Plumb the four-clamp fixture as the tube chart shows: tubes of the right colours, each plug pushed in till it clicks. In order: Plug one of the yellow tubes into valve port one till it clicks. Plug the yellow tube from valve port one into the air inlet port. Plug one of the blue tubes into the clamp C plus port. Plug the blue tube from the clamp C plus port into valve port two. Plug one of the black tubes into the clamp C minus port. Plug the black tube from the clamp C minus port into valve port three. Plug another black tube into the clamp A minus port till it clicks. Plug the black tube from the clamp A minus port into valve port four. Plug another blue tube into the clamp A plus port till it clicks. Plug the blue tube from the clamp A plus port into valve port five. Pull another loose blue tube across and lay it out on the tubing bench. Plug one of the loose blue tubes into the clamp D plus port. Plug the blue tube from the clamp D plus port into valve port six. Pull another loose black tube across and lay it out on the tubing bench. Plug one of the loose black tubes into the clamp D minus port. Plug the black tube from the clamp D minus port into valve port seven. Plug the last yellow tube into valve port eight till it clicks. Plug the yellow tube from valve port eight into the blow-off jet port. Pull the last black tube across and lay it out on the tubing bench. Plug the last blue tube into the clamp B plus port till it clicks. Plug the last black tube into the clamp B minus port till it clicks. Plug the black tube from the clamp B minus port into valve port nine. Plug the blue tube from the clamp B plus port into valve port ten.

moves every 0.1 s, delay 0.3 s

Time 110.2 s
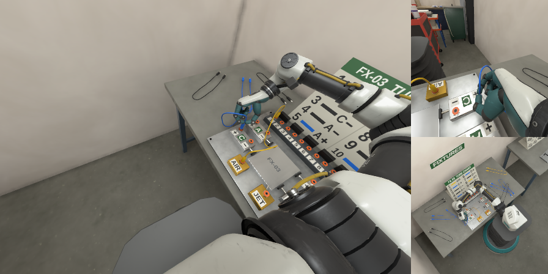C557 R544599333489583445402500519000t518536605i521549606m506544572r490540564l479539558e611544289 E473548

R500507499t501517491i503485489m500500497r500500497l501501498
R500507499t501518491m500500497l500500498
R500506499t502518490i504484488m500500497r500501498l500500498
Rt502519490m500500497r500501498
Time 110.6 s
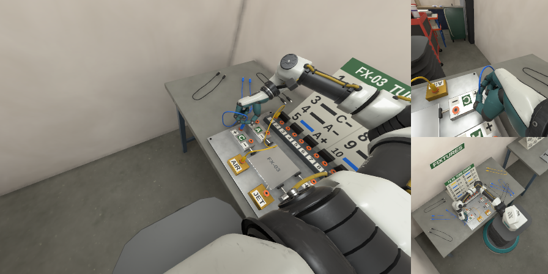C557 R544599333489583446402500519000t519537604i520548606m506544569r490540561l479540555e612546289 E473548

Rt502519489i504483487l500501498
Rt502520489m500501498r500501498
Rt502520488i504482486
Rt502521488r499501499l500501499
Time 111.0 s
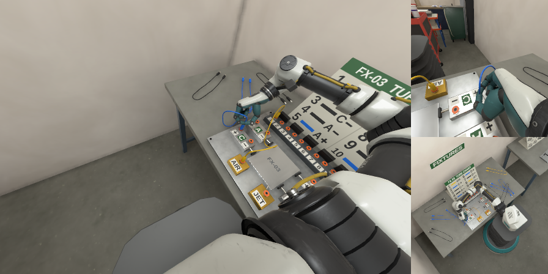C557 R544600333489583445402500519000t519537604i520548606m507544565r490541558l479541552e612546289 E473548

R500502499t502518490i504485488r499501500l500501500
R499498499t500508496i501497496m500498503r500499502l501499503
R499496498t499496501i498511501m500499508r500499506l501497504
Rt499492503i498516502m500500506l501497505
R499496498t499489503i496516501m500500506l500499505
Ri498509501m500500504r500500502l500500504
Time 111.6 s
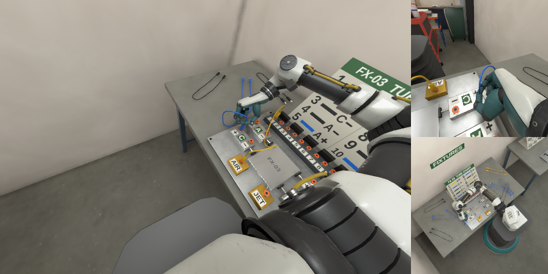C557 R544600333490583445402500519000t519538605i520549606m507544564r490542557l478542552e612546289 E473548

R500494501t499497500i499502500r500500502
R501489506t500501499i500499500r500500502
R502480513501500500500r500500502
R502471518504500499500
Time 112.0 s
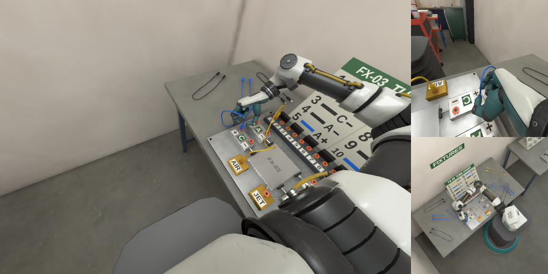C557 R544599332489583445402500519012t517528607i517566608m507543572r490541563l479539558e611543289 E473548

R500464524509500498500
R497463529516500496500r500500501
R495468532520500496500
R495477534520501496500
